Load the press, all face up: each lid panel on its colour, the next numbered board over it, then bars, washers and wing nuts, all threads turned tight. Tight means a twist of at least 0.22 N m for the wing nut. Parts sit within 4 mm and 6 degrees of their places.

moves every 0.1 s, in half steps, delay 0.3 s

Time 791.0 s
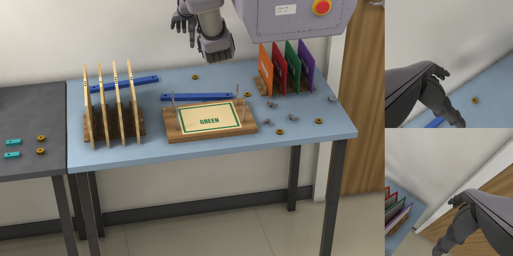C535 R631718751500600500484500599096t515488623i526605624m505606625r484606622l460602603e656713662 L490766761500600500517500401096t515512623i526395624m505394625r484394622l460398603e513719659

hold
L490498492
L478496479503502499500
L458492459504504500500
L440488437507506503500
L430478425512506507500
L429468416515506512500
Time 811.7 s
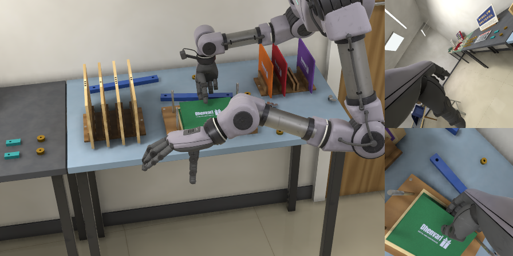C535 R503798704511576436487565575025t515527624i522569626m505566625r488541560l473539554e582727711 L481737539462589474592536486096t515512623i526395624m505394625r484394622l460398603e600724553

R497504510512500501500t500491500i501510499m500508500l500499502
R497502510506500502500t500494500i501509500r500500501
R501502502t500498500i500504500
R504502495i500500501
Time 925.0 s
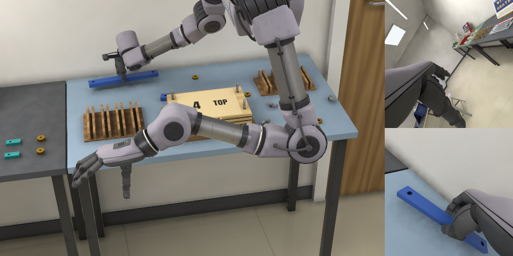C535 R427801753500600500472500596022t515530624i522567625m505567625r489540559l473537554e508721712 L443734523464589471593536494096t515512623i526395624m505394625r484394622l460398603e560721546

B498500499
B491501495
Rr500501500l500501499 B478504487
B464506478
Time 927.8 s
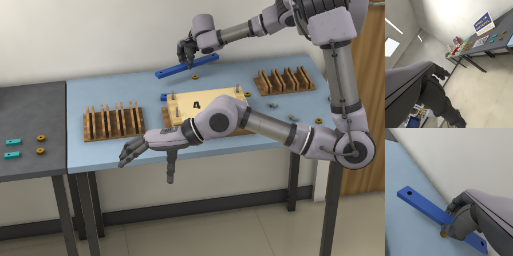C535 R487793760501600500443501582022t515530624i522567625m505567625r488543556l472540550e573719716 L468734538459589478591536478096t515512623i526395624m505394625r484394622l460398603e587721539

R491468450498434501500
R494468447498436501500
R497468441498436501500
R501472436498436501500
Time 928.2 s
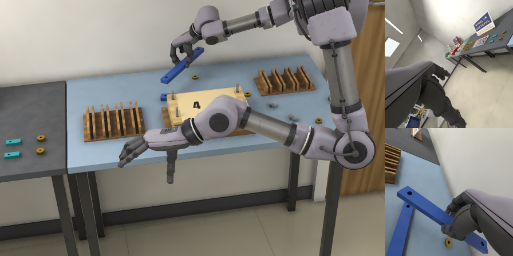C535 R483786750501600500411501545022t515530624i522567625m505567625r488543556l472540550e581715721 L468734538459589478591536478096t515512623i526395624m505394625r484394622l460398603e587721539

R501476433498436501500
R504482430499434498500
R504484433500436497500
R505482435500434500500
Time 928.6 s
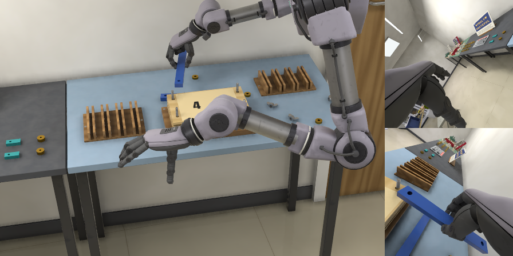C535 R483780736500600500400500497022t515530624i522567625m505567625r488543556l472540550e585711726 L468734538459589478591536478096t515512623i526395624m505394625r484394622l460398603e587721539

R508482440499434498500
R513480446498432497500
R516478454498432497500
R525480462496434498500
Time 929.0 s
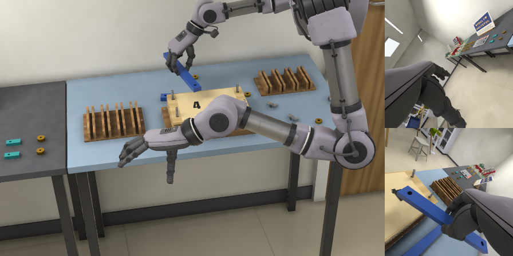C535 R484777722500600502413501451022t515530624i522567625m505567625r488543556l472540550e583709729 L468734538459589478591536478096t515512623i526395624m505394625r484394622l460398603e587721540

R530482466496434498500
R536488472498434497500
R540496474499434498500
R546506475499436498500
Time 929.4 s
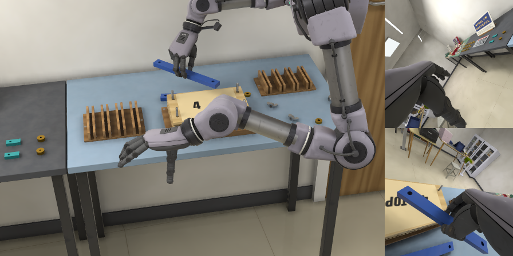C535 R488773713500600501443501418022t515530624i522567625m505567625r488543556l472540550e579709731 L468734538459589478591536478096t515512623i526395624m505394625r484394622l460398603e587721540

R546512475499438498500
R536512482497452500500
R525508487497468500500t503531487i499482494
R514502495499484498500
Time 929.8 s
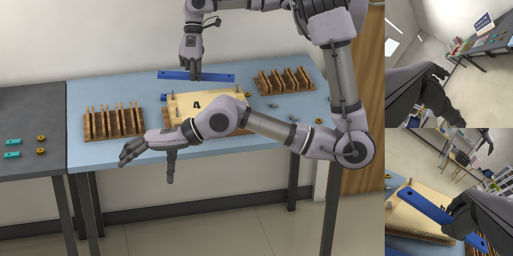C535 R498773706500600501496501400022t515530624i522567625m505567625r488543556l472540550e575711729 L468734538459589478591536478096t515512623i526395624m505394625r484394622l460398603e587721540

R503500498
hold
hold
R504504502499500498500
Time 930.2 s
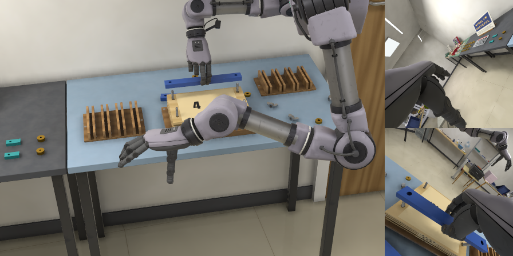C535 R503775704499600500516500401022t514530624i522567625m505567625r488543556l472540550e575714724 L468734538459589478591536478096t515512623i526395624m505394625r484394622l460398603e587721540

R508510504498500497500
R508516504498500497500
R507516503496500498500
R504514502
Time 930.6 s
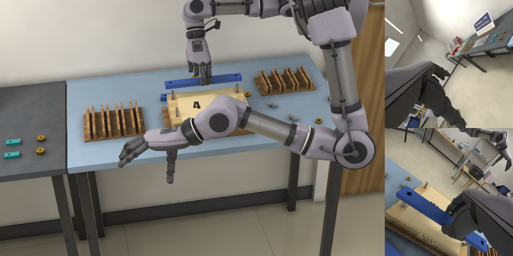C535 R503775704500600499516499401022t514530624i522567625m505567625r488543556l472540550e574714724 L468734538459589478591536478096t515512623i526395624m505394625r484394622l460398603e587721539

R501512502
R500510500
R500508500t505531487
R498504501
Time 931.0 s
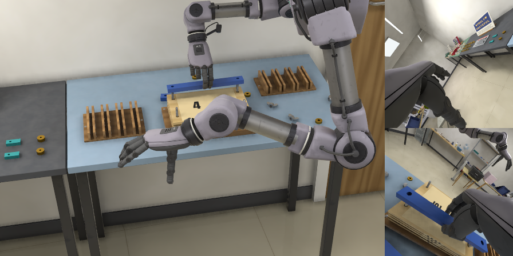C535 R505779705502600497516497401022t514530624i522567625m505567625r488543556l472540550e574715723 L468734538459589478591536478096t515512623i526395624m505394625r484394622l460398603e587721539

hold
R500498500
hold
hold
